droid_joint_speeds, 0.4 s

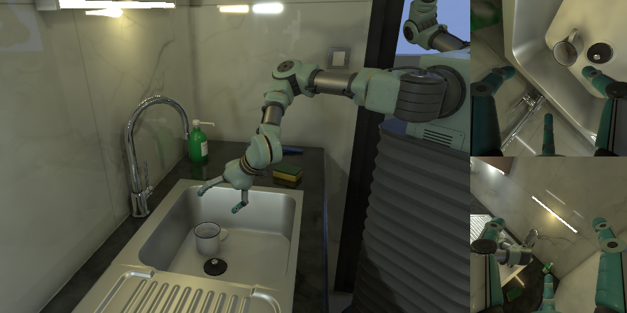R joints 104 16 -27 119 -125 88 -74, 330 60 1543, 31 95 -7, 95 -30 4, 142, tips 0 -82 147, 71 41 147, -71 41 147. L joints 92 7 122 123 116 98 29, 401 544 923, 60 27 -75, -68 -33 -66, 118, tips 0 67 147, 58 -33 147, -58 -34 147. Torso joints 417. Camera -372 955 1434, 78 -47 -41, -52 -85 -2

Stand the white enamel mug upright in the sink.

[0.00, 0.00, 0.00, 0.00, 0.00, 0.00, 0.00, 0.00, 0.000, 0.000, 0.000, 0.000, 0.000, 0.000, 0.000, 0.000, 0.000, 0.10, 0.05, -0.03, 0.22, -0.11, 0.34, -0.33, 0.17, 0.000, 0.000, 0.000, 0.000, 0.000, 0.000, 0.000, 0.000, 0.000, 0.000]
